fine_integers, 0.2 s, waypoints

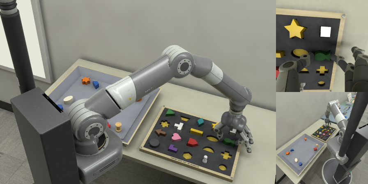R 712 -214 845, 1 -3 -100, 43 -90 3, 51, tips 0 -38 176, 30 101 174, 0 36 179, -30 100 174. Base. Camera -369 -734 2042, 52 57 -64, 75 -66 2
71224,-21422,84474,30293,6911,97,5108,0,-3809,17578,3034,10063,17382,0,3628,17861,-3034,10013,17361,0,0,0

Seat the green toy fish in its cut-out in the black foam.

71162,-21359,84757,30280,6911,95,5966,0,-4410,17577,3034,10395,17192,0,4079,17811,-3034,10346,17170,-1,2,2
